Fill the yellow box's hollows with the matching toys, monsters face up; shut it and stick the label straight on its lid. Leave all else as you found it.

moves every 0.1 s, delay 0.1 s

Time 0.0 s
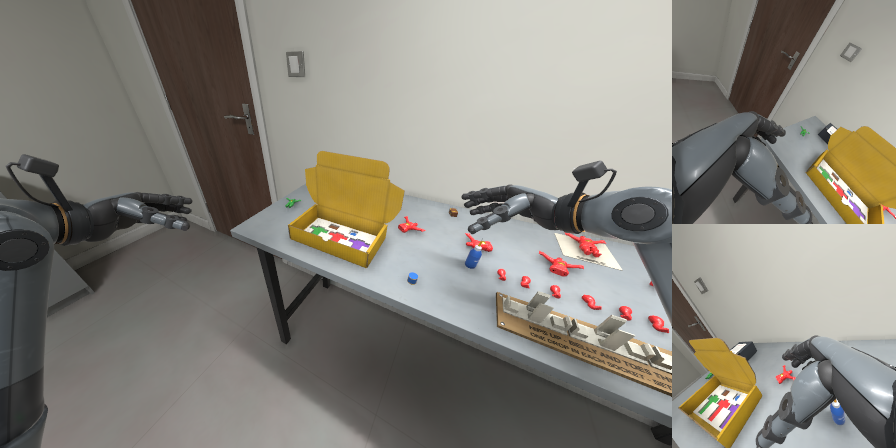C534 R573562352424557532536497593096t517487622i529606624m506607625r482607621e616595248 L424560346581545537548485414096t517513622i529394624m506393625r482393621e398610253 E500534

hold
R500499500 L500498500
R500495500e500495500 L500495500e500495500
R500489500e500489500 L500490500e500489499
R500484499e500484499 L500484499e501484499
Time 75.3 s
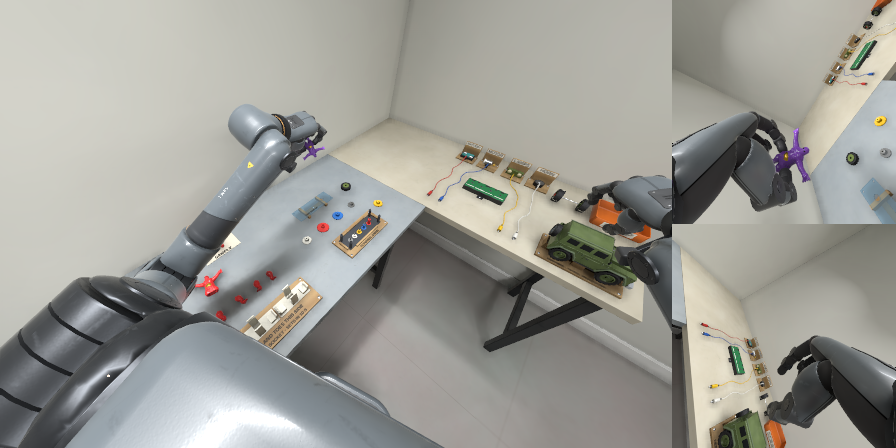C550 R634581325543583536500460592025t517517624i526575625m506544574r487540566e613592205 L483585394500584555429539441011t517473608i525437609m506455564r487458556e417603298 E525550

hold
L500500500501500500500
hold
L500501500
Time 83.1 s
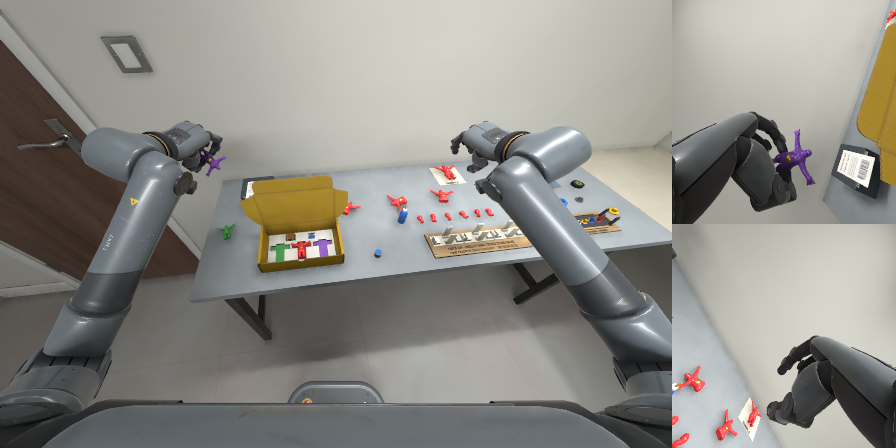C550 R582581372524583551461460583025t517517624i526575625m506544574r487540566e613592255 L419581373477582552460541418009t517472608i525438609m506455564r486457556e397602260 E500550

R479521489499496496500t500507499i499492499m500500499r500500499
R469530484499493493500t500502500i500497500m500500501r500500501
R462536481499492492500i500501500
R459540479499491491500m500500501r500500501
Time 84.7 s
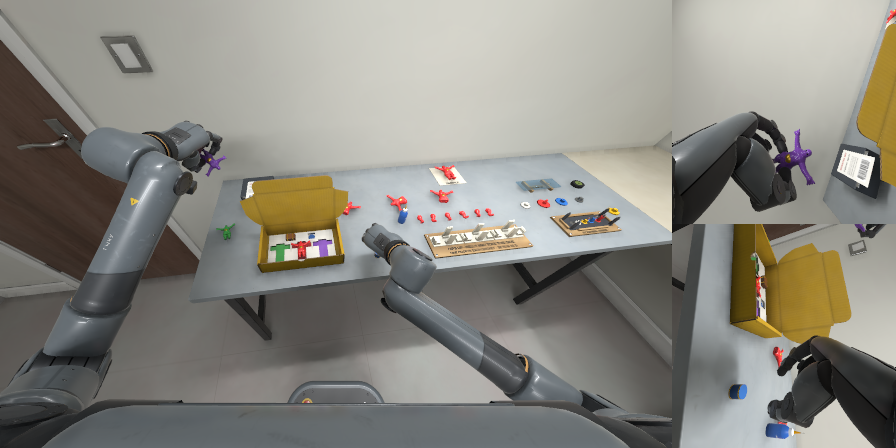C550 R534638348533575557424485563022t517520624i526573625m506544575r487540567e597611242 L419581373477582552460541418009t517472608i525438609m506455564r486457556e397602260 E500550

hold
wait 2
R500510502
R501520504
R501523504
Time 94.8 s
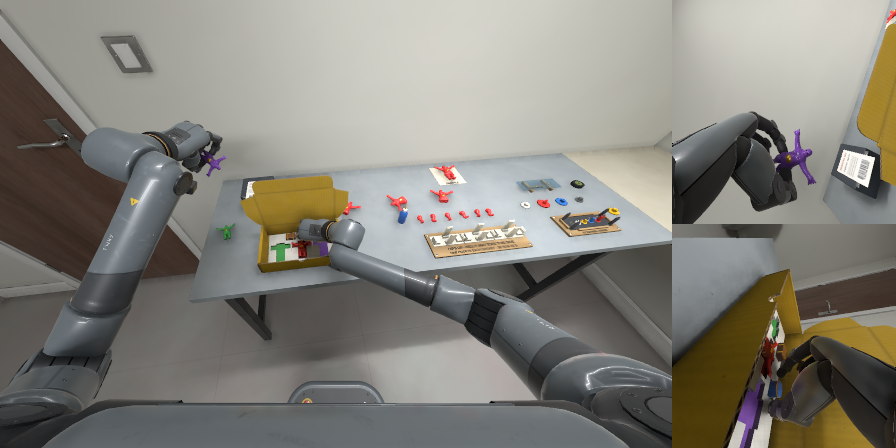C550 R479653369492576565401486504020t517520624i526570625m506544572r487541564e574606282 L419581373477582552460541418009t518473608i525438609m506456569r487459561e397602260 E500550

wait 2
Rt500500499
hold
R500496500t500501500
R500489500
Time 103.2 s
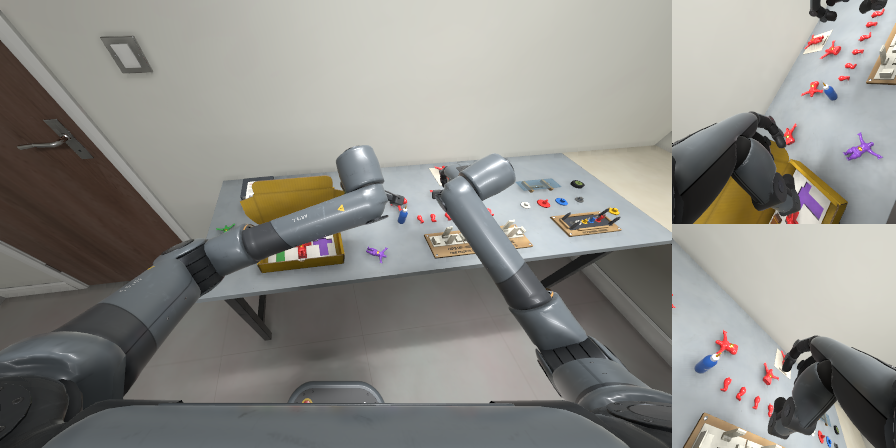C550 R582612371526595516505482598023t517519608i526574609m506543574r487540567e596606262 L511609355482598497472492404023t517482608i526427609m506457575r487459567e434589300 E500550

R452521483498516510500 L456455507501508499500
R452522482498516510500 L449463507501508499500
R453523481498516511500e469515498 L444472508501508500500
R453523481498516511500e469513497 L441482509502508500500
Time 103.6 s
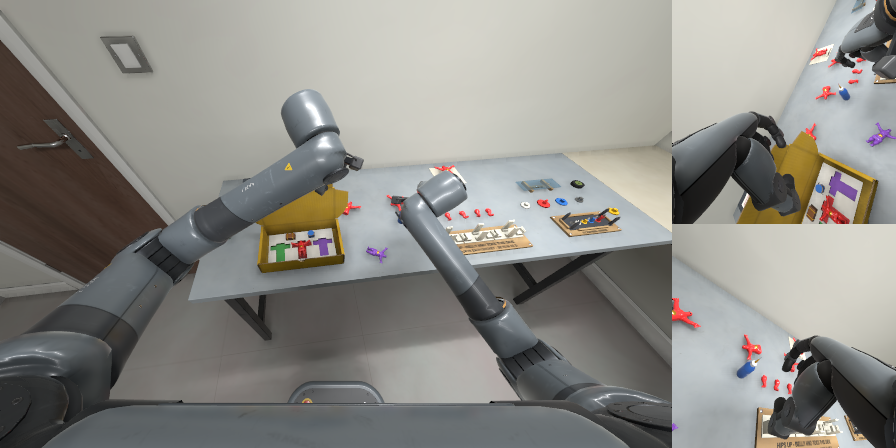C550 R562621363514599509530487594023t517519608i526574609m506543574r487540567e583614261 L493589358483599501461494408023t517482608i526427609m506457575r487459567e421584299 E500550

R453522481497516511500e466512496 L439490509501507500500
R455524482497515510500e466510494 L437496509501507500500
R460527485498514509500e478506495 L436499509501507500500
R471529489499510506500e493503496 L436500509502507500500
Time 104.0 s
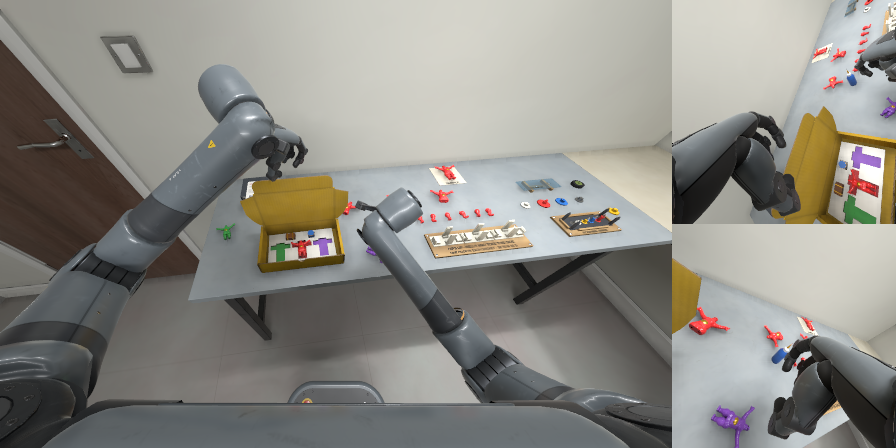C550 R541631355500600504553497585023t517519608i526574609m506543574r487540567e569619259 L467584362484599505450496413023t517482608i526427609m506457575r487459567e404583290 E500550

R486530494499505503500e500502495 L437499509502507500500
R496523497499502502500 L438500509501507500500e484502479
R499511499 L437500509501507500500e488502482
L437504509501507500500
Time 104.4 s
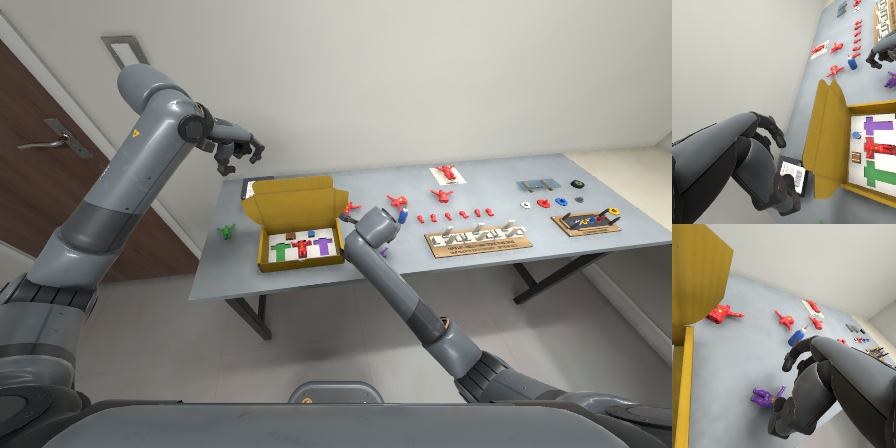C550 R533644352494600503562502579023t517519608i526574609m506543574r487540567e567621257 L436584367486599509439499420023t517482608i526427609m506457575r487459567e392584277 E500550

L437508509501507500500
L442519508502508500500
L451533507502509501500
L464547505502509501500
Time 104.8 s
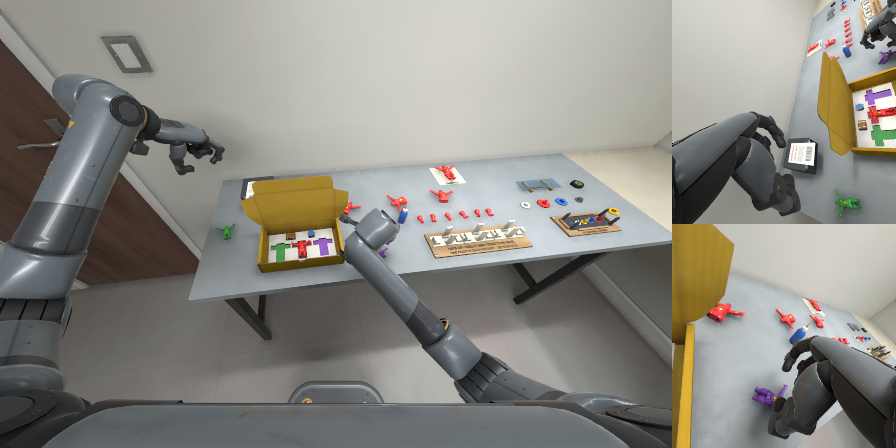C550 R533644352494600503562502579023t517519608i526574609m506543574r487540567e567621257 L413588371488598513432501427023t517482608i526427609m506457575r487459567e388583272 E500550

L478557503502509500500
L489562501502508500500
L496564499501507500500
L500562499501506500500
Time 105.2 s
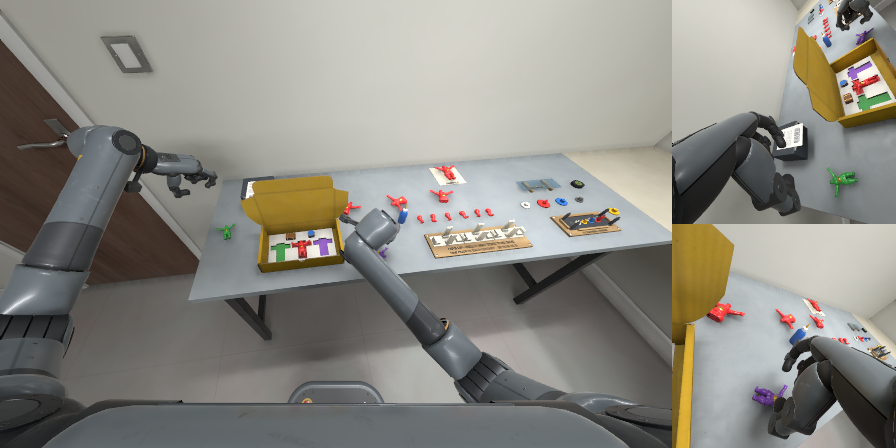C550 R533644352494600503562502579023t517519608i526574609m506543574r487540567e567621257 L402611373491598517422503437023t517482608i526427609m506457575r487459567e389589267 E500550

L501559499501506501500
L500552499501504501500
L500542500501502500500
L500528499
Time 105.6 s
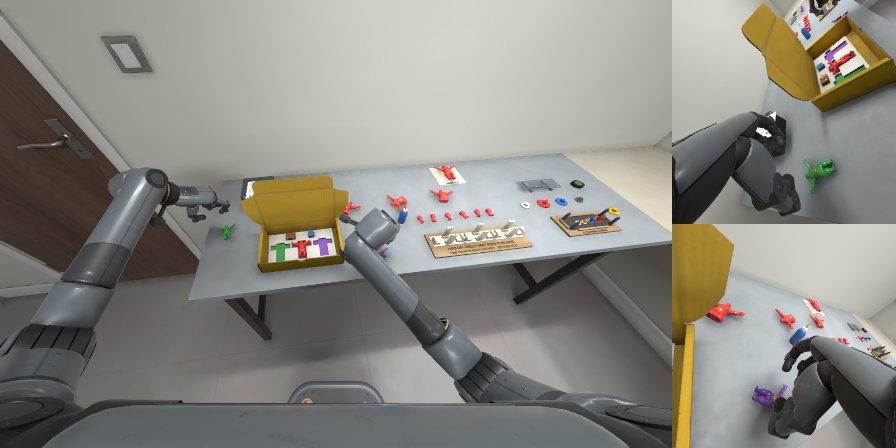C550 R533644352494600503561502579023t517519608i526574609m506543574r487540567e567621257 L402636373492598519417504444023t517482608i526427609m506457575r487459567e393596265 E500550

L501512499
hold
L500499500
hold
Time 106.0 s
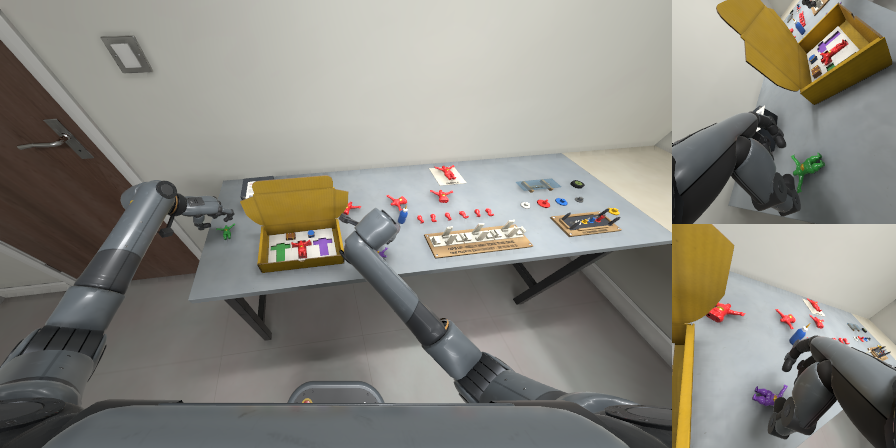C550 R533644352494600503562502579023t517519608i526574609m506543574r487540567e567621257 L402644373492598519417504444023t517482608i526427609m506457575r487459567e395598265 E500550

hold
hold
R503511500500499500500
R506523500
R506527499500499500500
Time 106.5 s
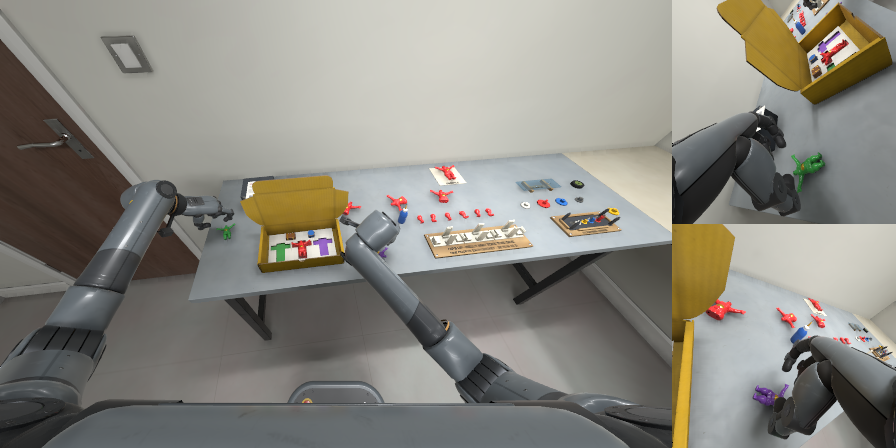C550 R534647352494600503561502579023t517519608i526574609m506543574r487540567e568621256 L402643373492598519417504444023t517482608i526427609m506457575r487459567e395598265 E500550

R505526499500499500500
R502522500
R501519500
R500515500
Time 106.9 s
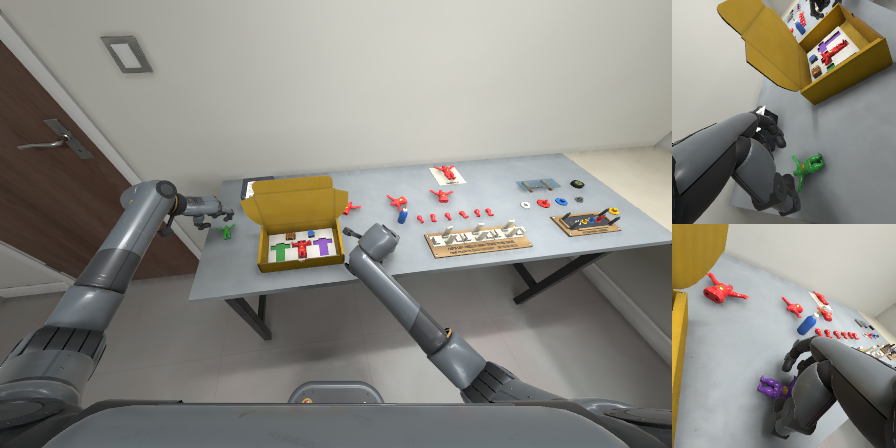C550 R535657352494600503560502580023t517519608i526574609m506543574r487540567e569621253 L402643373492598519417504444023t517482608i526427609m506457575r487459567e395598265 E500550

R500510500
R500505499
hold
R500500500
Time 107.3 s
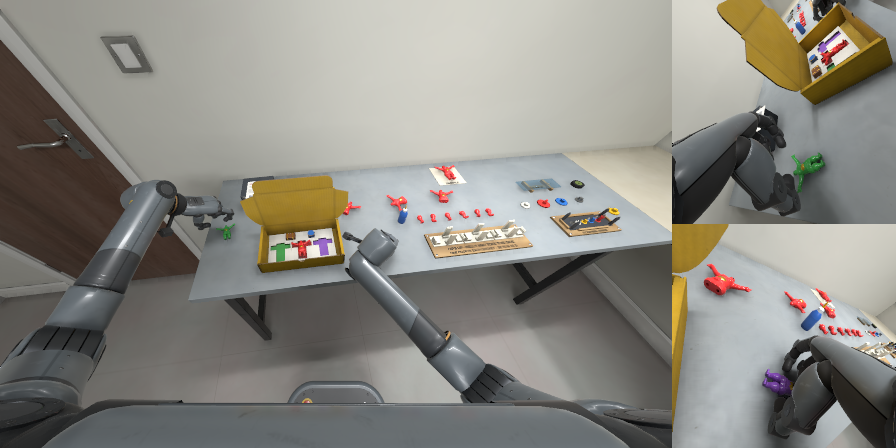C550 R535661352494600503560502580023t517519608i526574609m506543574r487540567e569621252 L402643373492598519417504444023t517482608i526427609m506457575r487459567e395598265 E500550

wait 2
R500501500t500505500i500495500
hold
R500502500500499500500
Ri500495500
R500502500
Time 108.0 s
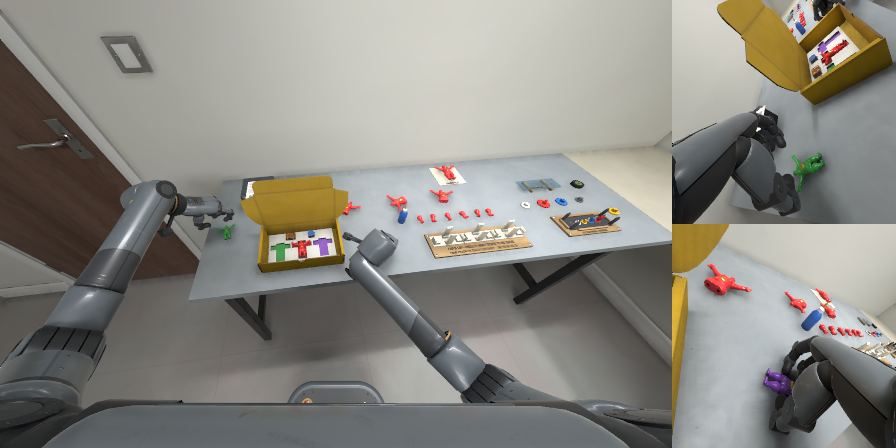C550 R535661352494600503560501580016t517523608i526569608m506543574r487540567e569621252 L402643373492598519417504444023t517482608i526427609m506457575r487459567e395598265 E500550

Rt500502500i500496500
Rt500503500i500496500
Rt500504500i500496500
Rt500499500i500500501
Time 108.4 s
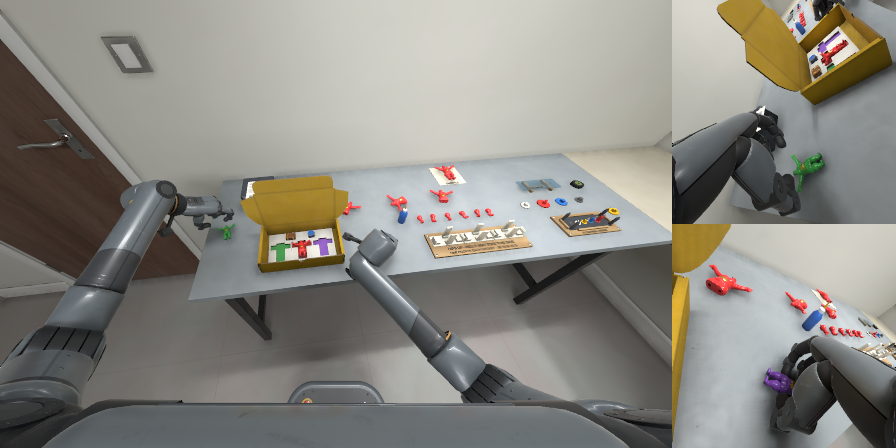C550 R535661352494600503559501580012t517525607i526564609m506543574r487540567e569621252 L402643373492598519417504444023t517482608i526427609m506457575r487459567e395598265 E500550

Rt500501499i500499499r500500499
Rt501504499i500497499m500500497r500500497
Ri500497499
R501497499i500496499m500500497r500500497
R501492499t500504499m500500497r500500497
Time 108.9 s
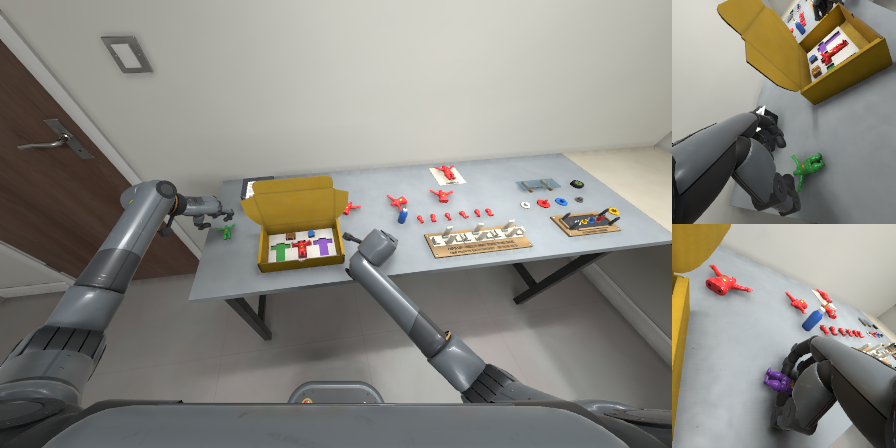C550 R535661352494600503559502580010t517526607i525564609m506544572r487540564e569621252 L402643373492598519417504444023t517482608i526427609m506457575r487459567e395598265 E500550

R501481501i499495498m500500497r500500497e503498504
R500472501m500500497r500500497e502498507
R500468500e500498507
R500471499m500500497r500501497e499499506
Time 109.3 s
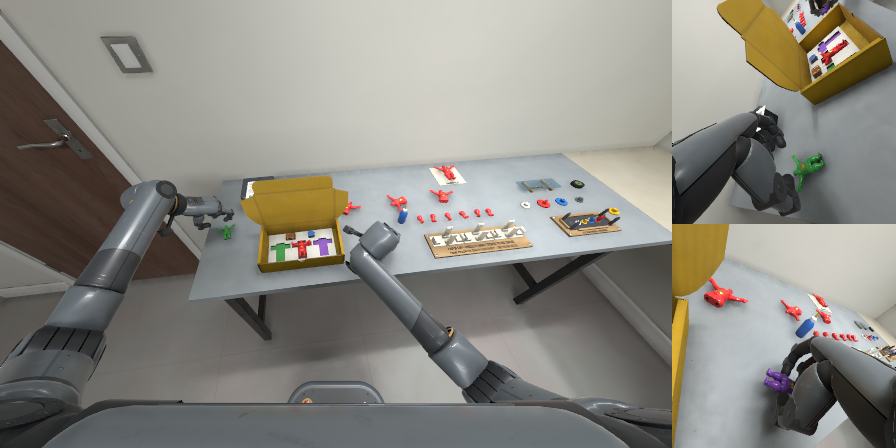C550 R535652352494600503559501580010t517527608i525564609m506544568r487540560e570621254 L402643373492598519417504444023t517482608i526427609m506457575r487459567e395598265 E500550

R500482500
hold
Rm500501498r500501498
hold
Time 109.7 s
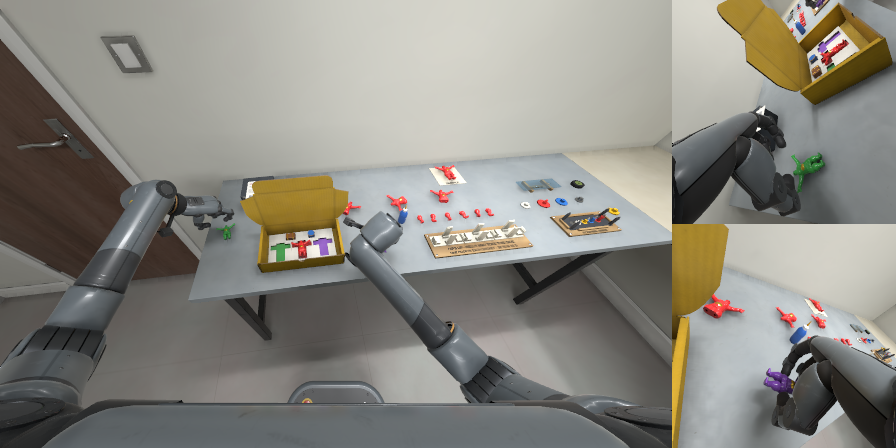C550 R535646352494600503559502580010t517527608i525564609m506544566r487541558e569621255 L402643373492598519417504444023t517482608i526427609m506457575r487459567e395598265 E500550

hold
R496491500500492500500
R492481501500482500500
R489473502499475500500
R486469502499470500500
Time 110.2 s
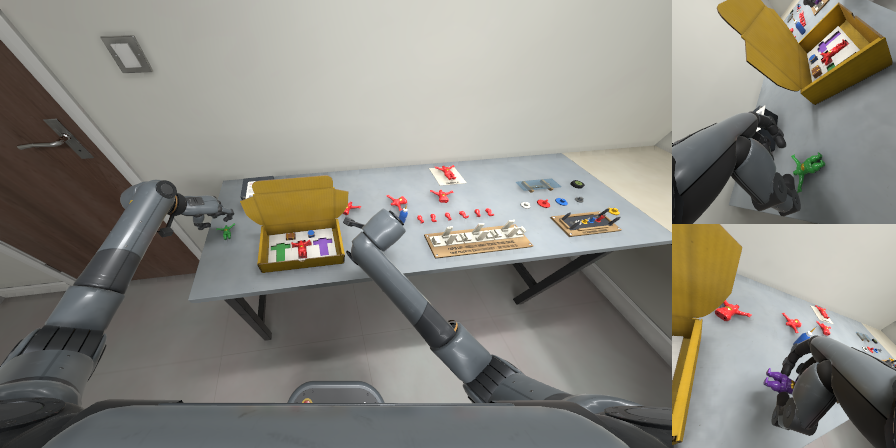C550 R534642352494600502549501587010t517527608i525564609m506545564r486542556e572620256 L402643373492598519417504444023t517482608i526427609m506457575r487459567e395598265 E500550

R485468502499468500500
R484469502499468500500e516488518
R481472502499467500500
R478478502499467500500
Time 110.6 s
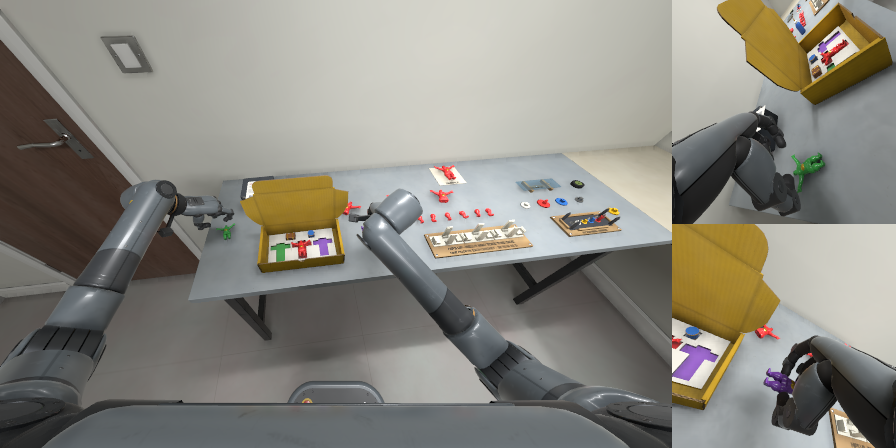C550 R527629353494600497504503600010t517527608i525564609m506545564r486542556e578616262 L402643373492598519417504444023t517482608i526427609m506457575r487459567e395598265 E500550

R474484503499468500500
R471489503499468500500
R468495503499468500500
R466500503499468500500
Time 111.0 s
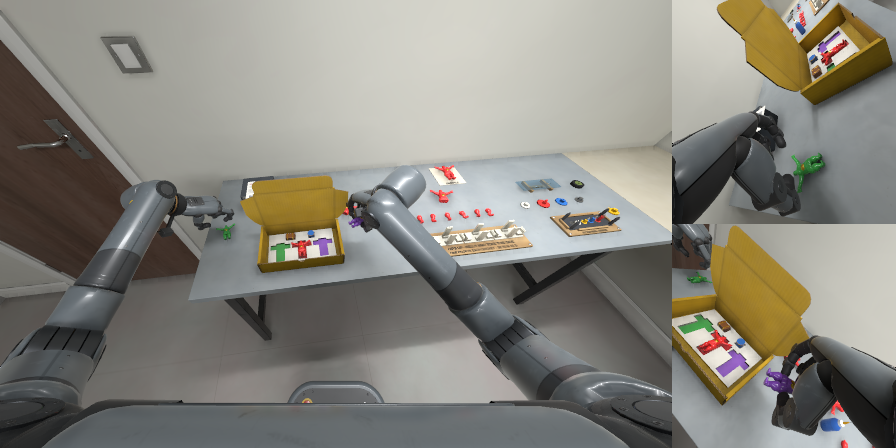C550 R516622354497600493457505590010t517527608i525564609m506545564r486542556e580611272 L402643373492598519417504444023t517482608i526427609m506457575r487459567e395598265 E500550

R466505503499468500500
R468511503499467500500
R471518503500467500500
R474523502500468500500
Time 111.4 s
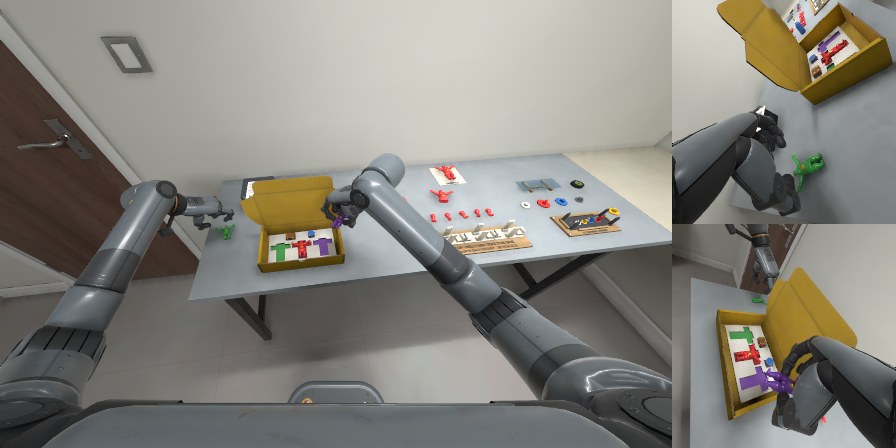C550 R502623355502600492419507559010t517527608i525564609m506545564r486542556e576605283 L402643373492598519417504444023t517482608i526427609m506457575r487459567e395598265 E500550

R477528501500468499500
R480531501500470499500
R486532501500479500500
R493529501500489500500
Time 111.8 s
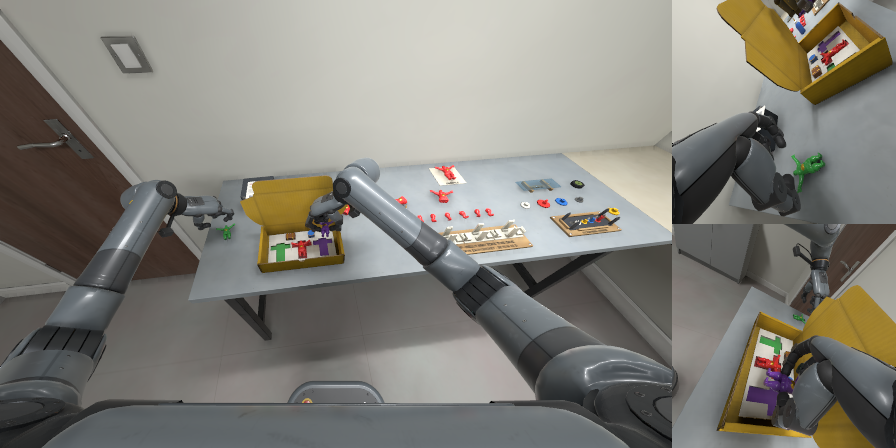C550 R491637356507600493401508511010t517527608i525564609m506545564r486542556e567599292 L402643373492598519417504444023t517482608i526427609m506457575r487459567e395598265 E500550

R498518500
hold
hold
hold
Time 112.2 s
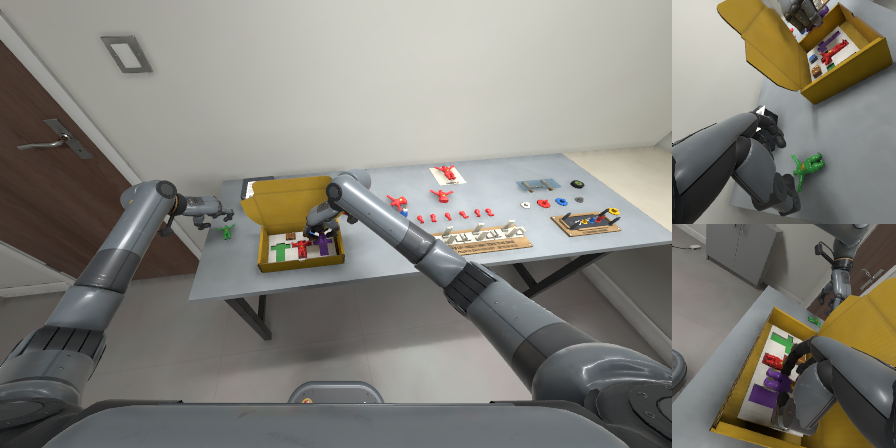C550 R490643356508599494400508505010t517527608i525564609m506545564r486542556e565599292 L402643373492598519417504444023t517482608i526427609m506457575r487459567e395598265 E500550

Rt502503498m500500499r500501500
hold
hold
R500510501500499501500
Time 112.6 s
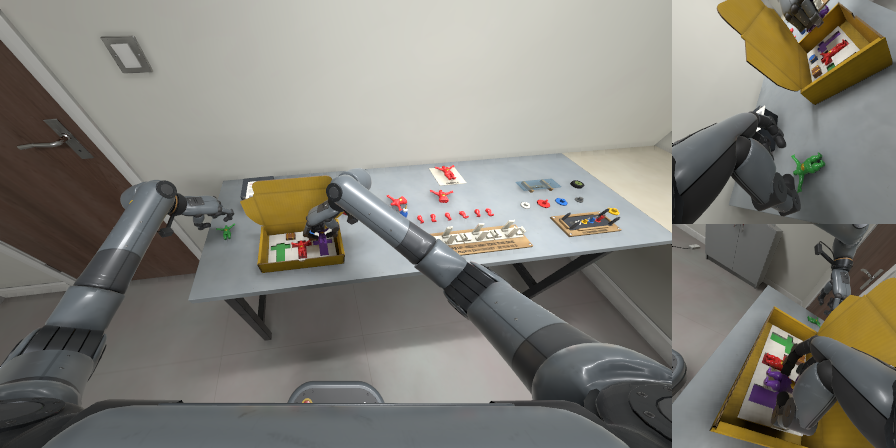C550 R490643356508600494400508505010t517527607i525564609m506545564r486543556e565599292 L402644373492598519417504444023t517482608i526427609m506457575r487459567e395598265 E500550

R499521503500498502500
R499525503
R500524502
R501521501
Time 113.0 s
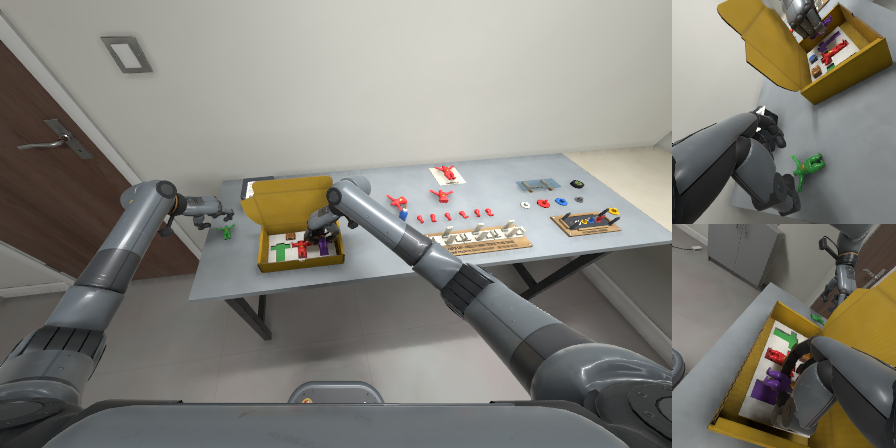C550 R490650357506600493400506504010t518527607i525564609m506545563r486543556e563600291 L402643373492598519417504444023t517482608i526427609m506457575r487459567e395598265 E500550

R501517500
R500513500
R500509500
R500504500
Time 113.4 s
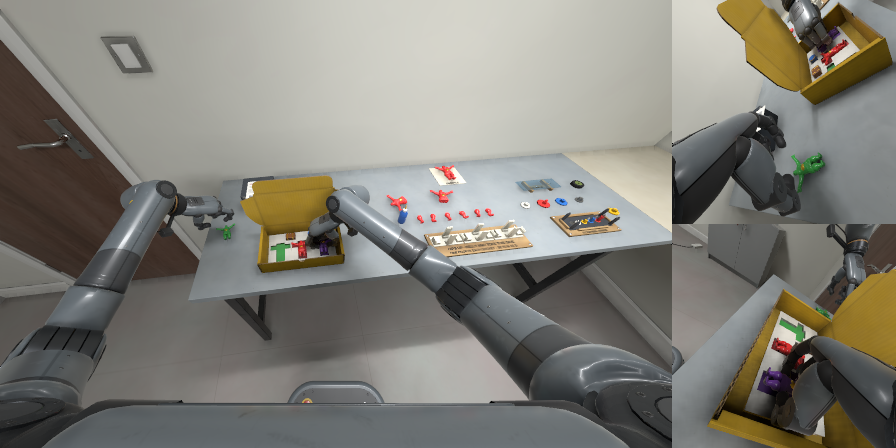C550 R490658358506600494400506504010t518527607i525564609m506545563r486543556e562601291 L402643373492598519417504444023t517482608i526427609m506457575r487459567e395598265 E500550

hold
hold
hold
R501502500500500500500
hold
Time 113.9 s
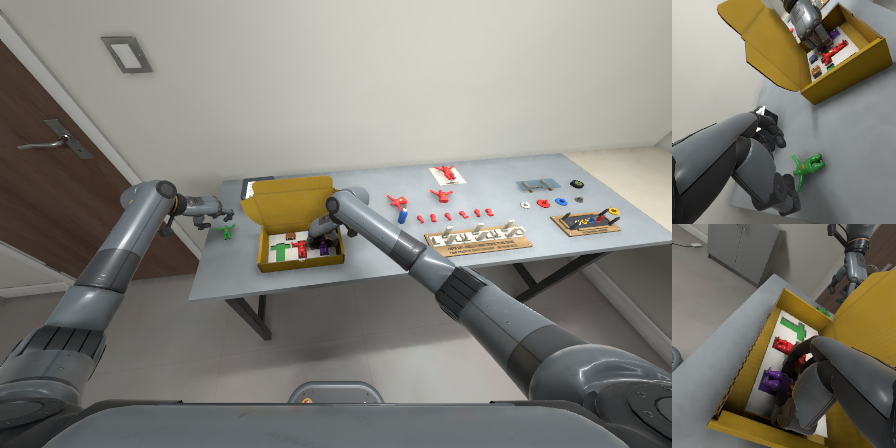C550 R490658358505600494400506504010t518527607i525563608m506545563r486543556e561601291 L402643373492598519417504444023t517482608i526427609m506457575r487459567e395598265 E500550

hold
L503512503500501500500
L505523505
L505528505
L504526504
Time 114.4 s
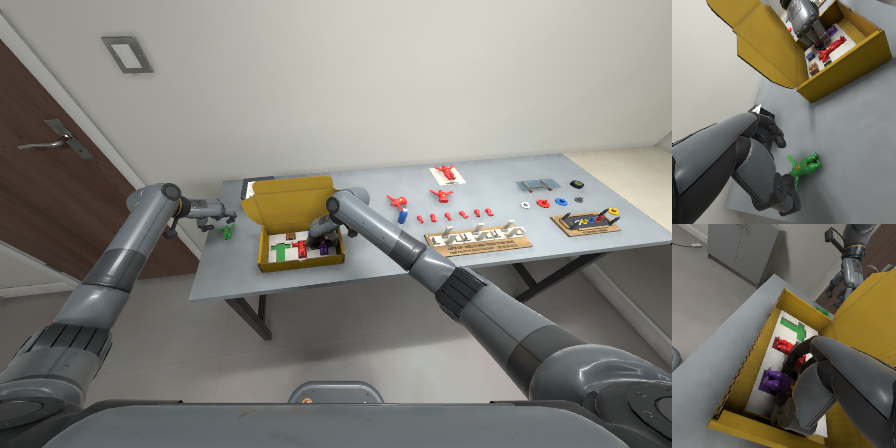C550 R490658358505600494400505504010t518527607i525563608m506545563r486543556e561601291 L403648374493598519417505445023t517482608i526427609m506457575r487459567e397599267 E500550

L503523502
L500519501500501501500
L500515501
L500510500
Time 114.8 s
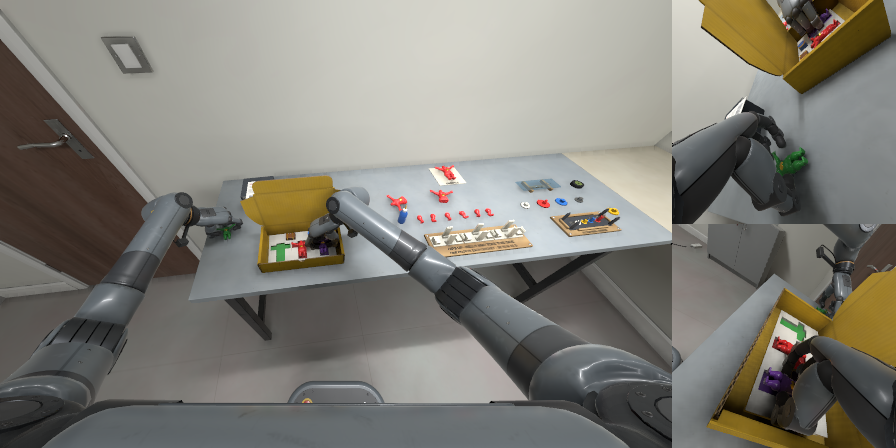C550 R490658358505600494400505504010t518527607i525563608m506545563r486543556e561601291 L404659375492598519416504446023t517482608i526427609m506457575r487459567e401601269 E500550

L500505500
Lt500499500
R500502500
hold
hold
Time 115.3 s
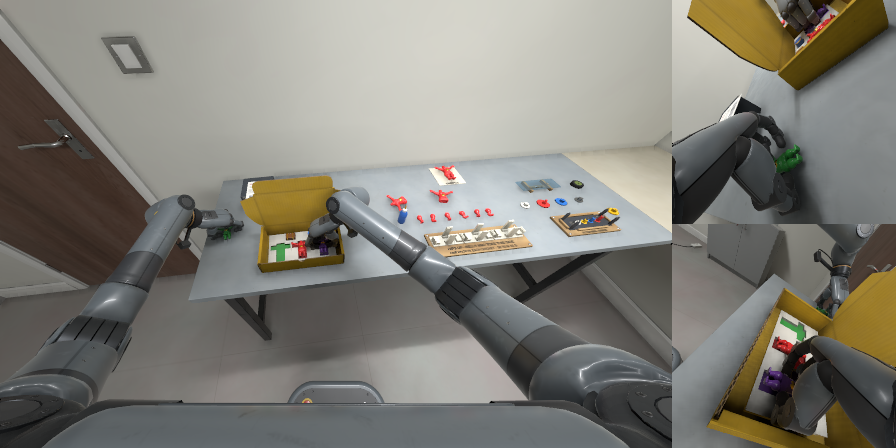C550 R490658358505600494400505504010t518527607i525563608m506545563r486543556e561601291 L404660375492598520416504446023t517481608i526427609m506457575r487459567e401601270 E500550

L499502500t500495500i500505500
L499501500
hold
L500500500t500498500i500505500
hold
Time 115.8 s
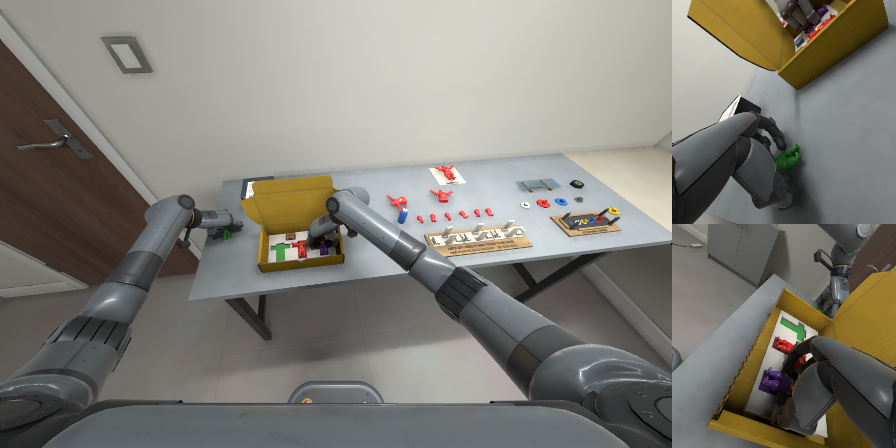C550 R490658358505600494400505504010t518527607i525563608m506545563r486543556e561601291 L404661375492598519416504446016t517477608i526431609m506457575r487459567e401601269 E500550

Lt500498500i500505500
Lt500497500i500505500
Lt500497500i500505500
Lt500500499i500501499
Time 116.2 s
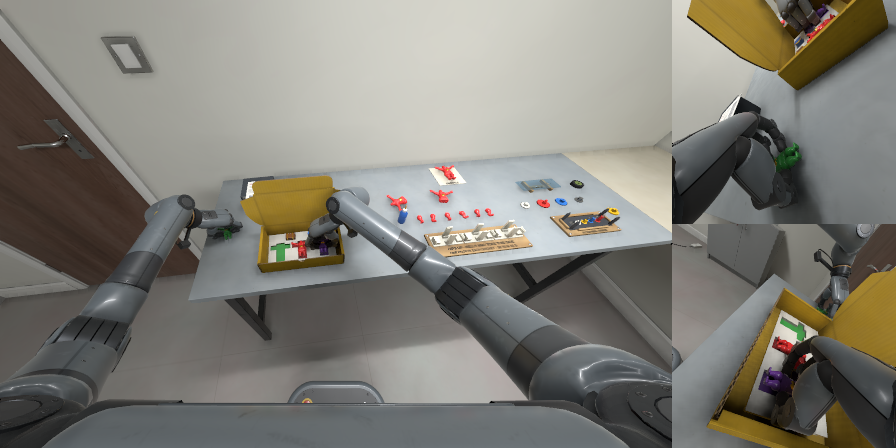C550 R490658358505600494400505504010t518527607i525563608m506545563r486543556e561601291 L404660375492598519416504446012t517475608i526436609m506457575r487459567e401601269 E500550

Lt501497498i500502498m500500497r500500497
Li500503498
Lt501495499i500505499m500500497r500500497
L500496500m500500497r500500497
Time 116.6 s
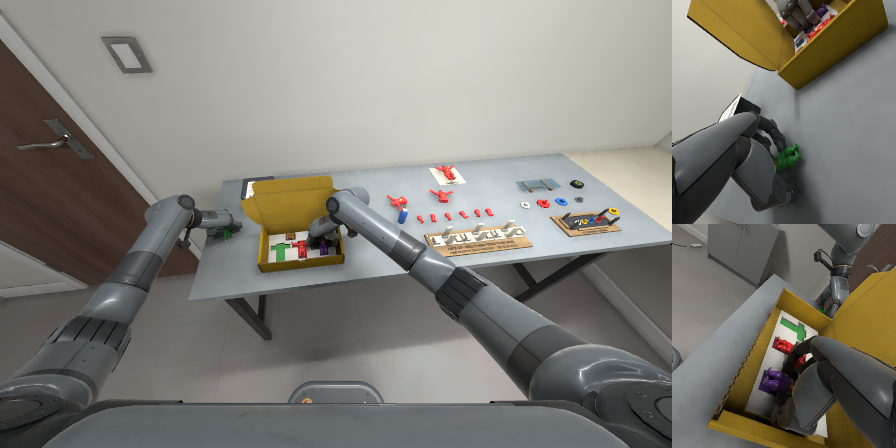C550 R490658358505600494400506504010t518527607i525563608m506545563r486543556e561601290 L404661375492598519416504446010t517474607i525436608m506457572r487459564e401601269 E500550

L500490500t500497499m500500497r500500497
L500480501m500500497r500500497
L500472501i500505498m500500497r500500497
Rt500504498i500496500 L500469500
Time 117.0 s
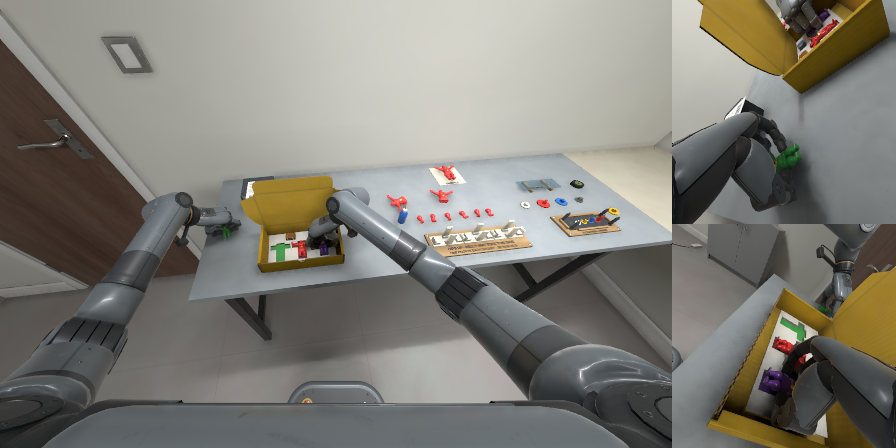C550 R490658358505600494400505504010t518527607i525563608m506545563r486543556e561601290 L404656375492598519416504446010t517473608i525437609m506456569r487459561e399600268 E500550

L500472500m500500497r500499497
L500484500
L500495501
Li500505497m500499498r500499499
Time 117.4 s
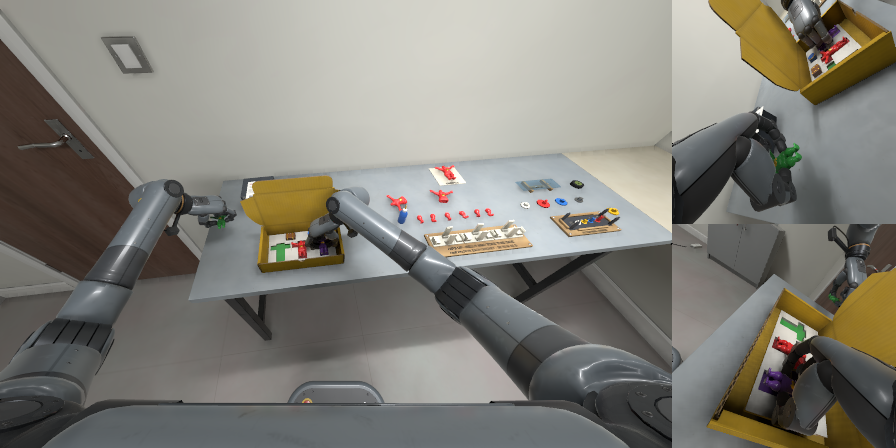C550 R490658358505600494400505504010t517527607i525563608m506545563r486543556e561601291 L404645375492598519416504446010t517473608i525437609m506456566r487458558e396598268 E500550

hold
L500500500
hold
hold
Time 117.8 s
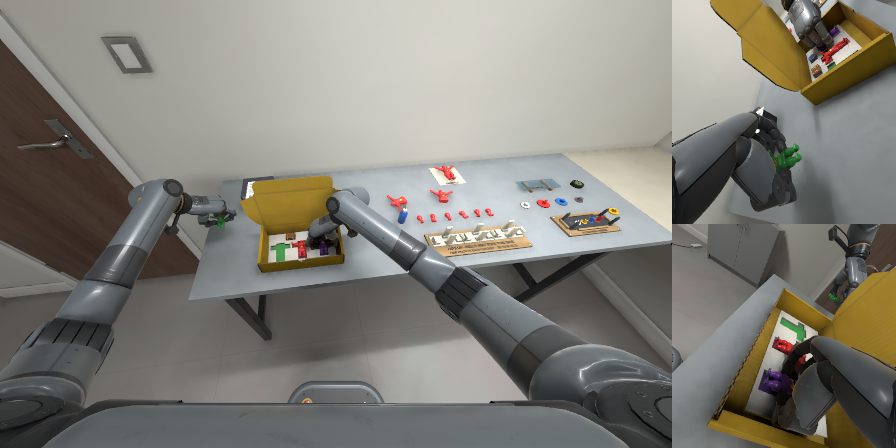C550 R490658358505600494400505504010t517527607i525563608m506545563r486543556e561601291 L404645375492598519416504446010t517473608i525437609m506455564r486458557e396598268 E500550

Lt501496499i499505499
Rt501503499i500497500 L498499501
Rt500501500i500499500 L491489507
Rt500499500i500501500 L483477514500501501500
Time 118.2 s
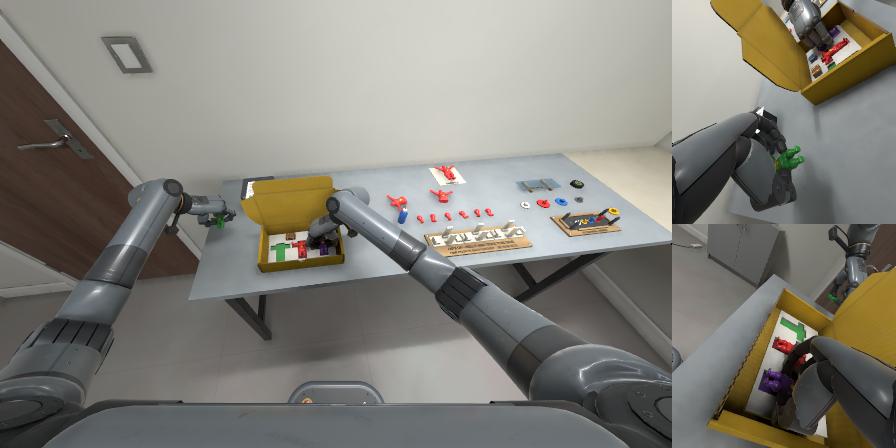C550 R490658358505600494400505504010t517527608i525563608m506545563r486543556e561601291 L404645375492598519416504446009t517473608i525439608m506455564r486457557e396598268 E500550

L476466519500502501500
Rt500498500i500502500 L471459518499503502500
Rt500497500i500503500 L471456503499504503500
R501500500t500495500i500505501 L477460483499505503500
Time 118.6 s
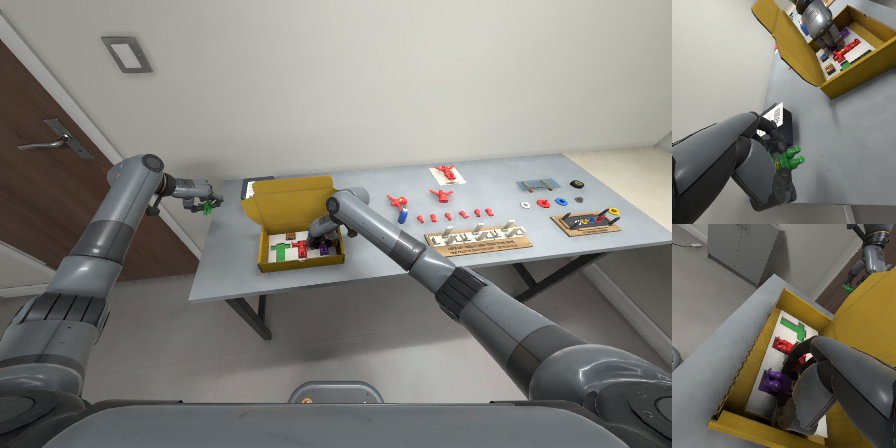C550 R490659358505600494400506504012t516526608i526564607m506545563r486543556e561601290 L394631382491598519415502448009t517473608i525439609m506455564r486457557e395589277 E500550

R501495499 L488474467499504503500
R499486499t500496500i500505501 L498489460499503502500
R499474499i500501500 L507499458499503502500
R500464501501499501500t501500500m500499503r500499502 L515502457499503502500
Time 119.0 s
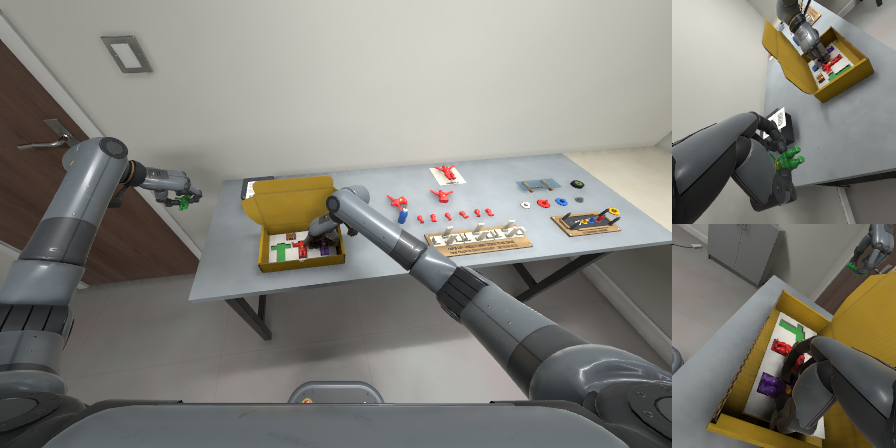C550 R490656358506600494400506504019t516521608i526569608m506545563r486543556e562601291 L388619370488597519412498453009t517473608i525439609m506455564r486457557e388586268 E500550

R505457504504496503500t501502500m500500506r500499505 L528506458499503502500
R511453507509493505500i500500501m500500506r500499505 L541510462499504501500
R520455512514488508500i500501501m500500506r500499505 L552514475498504501500
R529460517518484511500m500500505r500499505 L558515489498503502500
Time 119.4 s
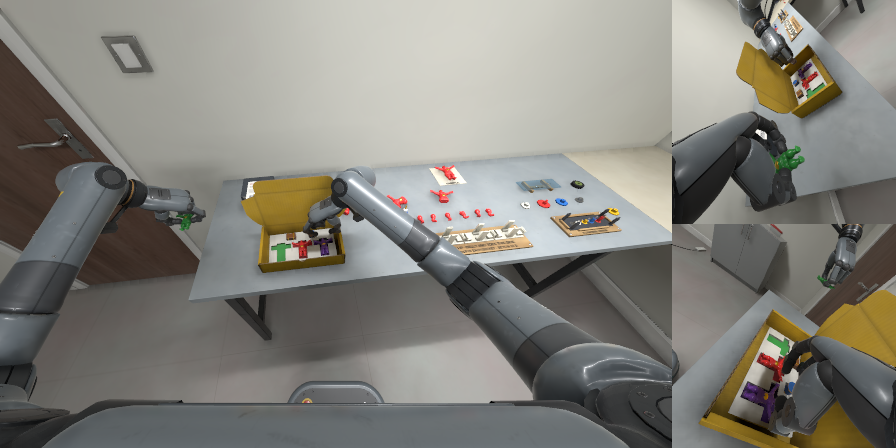C550 R492638359502600501400502498018t517522607i526569608m506544569r487542560e568599292 L398622353485597519410494458009t517473608i525439609m506455564r486457557e385591250 E500550

R533467520520483512500m500500504r500499504 L561516500499503502500
R534472521520483512500m500500503r500499503 L561516504499504501500
R536477523521482512500 L561515505499504501500
R537483524521482512500 L560515505500503502500
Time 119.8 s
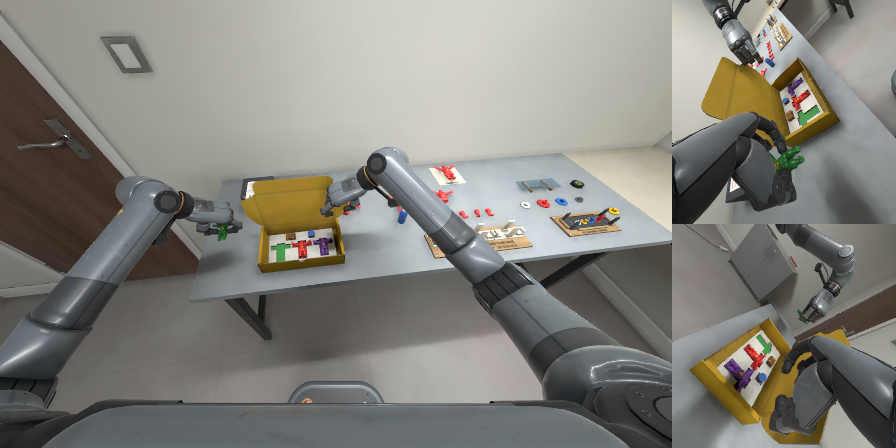C550 R504623368482594528404489472018t517523607i526570609m506544574r487541566e578597290 L423628350483597518408491462009t517473608i525439609m506455564r486457557e388596251 E500550

R539491526520483512500 L559516505500503502500e521516520
R539497526519484511500 L555518504500503501500
R532501522516487509500 L538522503500502501500
R523502516511490506500 L520524502
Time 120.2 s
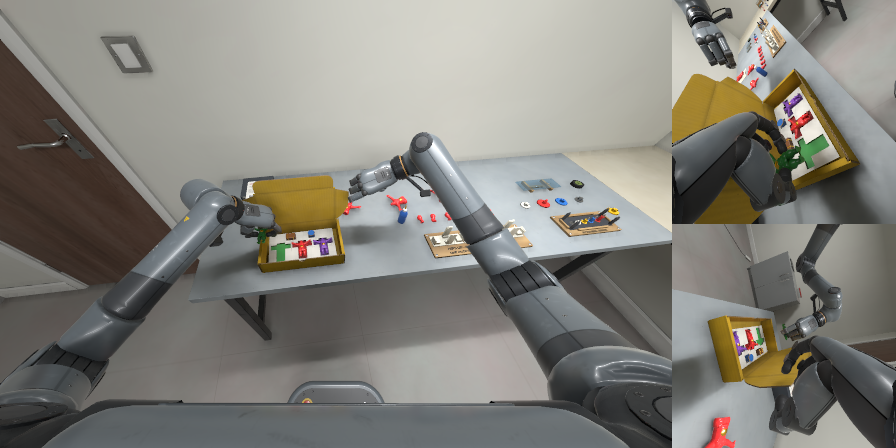C550 R520617379456577546418486445018t517523607i526570609m506544575r487540566e583594290 L448635352481597518407488467009t517473608i525439609m506455564r486457557e397602260 E500550

R511501508506495503500 L506517500
L500506499
hold
hold
